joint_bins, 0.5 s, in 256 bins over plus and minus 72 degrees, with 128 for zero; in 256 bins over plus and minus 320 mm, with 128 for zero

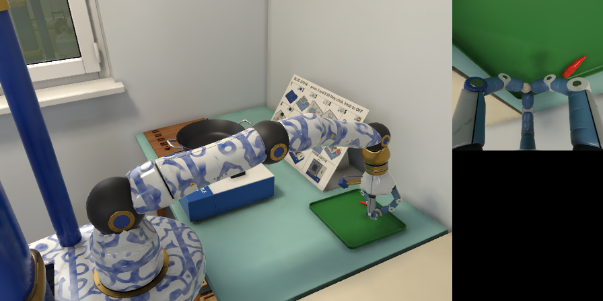R joints -1 75 2 34 -9 62 -23, 753 -8 40, 16 -10 -98, 87 48 10, 12, tips 0 -16 132, 12 8 130, -10 6 131. Torso joints 524. Base. Camera 55 -609 738, 32 81 -50, 92 -39 -5

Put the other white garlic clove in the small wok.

115 97 129 159 129 134 142 0 128 129 128 128 128 128 128 128 128 128 128 128 128
